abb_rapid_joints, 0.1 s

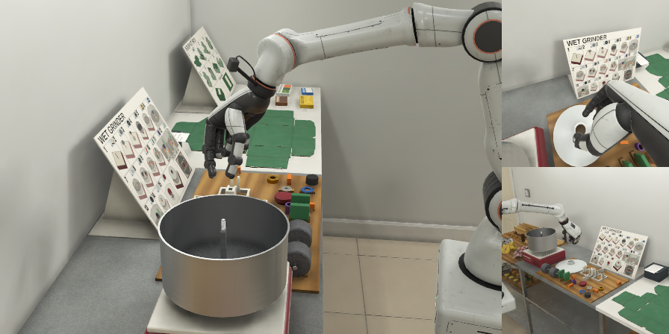R joints -1 11 95 -7 55 24, 683 84 997, -4 50 -87, 82 -48 -32, 26, tips 22 32 176, 22 97 178, 9 61 105, -14 57 93, -30 56 84. Torso joints 398. Base. Camera 266 1207 1541, 27 -87 -41, -95 -30 1
MoveAbsJ [-0.6,10.8,94.5,-6.5,55.2,23.8], vmax, fine, tool0;
g_MoveTo 26.0;
Set_thumb [21.7,31.8,176.4];
Set_index [22.2,96.9,177.8];
Set_middle [8.9,61.4,104.6];
Set_ring [-14.2,56.8,93.2];
Set_little [-30.2,55.8,84.5];
Set_torso [398.4];
Set_base [0.0,0.0,0.0];

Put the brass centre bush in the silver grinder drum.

MoveAbsJ [2.3,9.9,97.8,-10.9,51.6,28.5], vmax, fine, tool0;
g_MoveTo 24.3;
Set_thumb [21.6,34.0,176.0];
Set_index [21.8,98.3,177.6];
Set_middle [8.9,62.5,105.2];
Set_ring [-14.3,57.8,93.7];
Set_little [-30.2,55.8,84.9];
Set_base [-0.1,0.0,0.0];
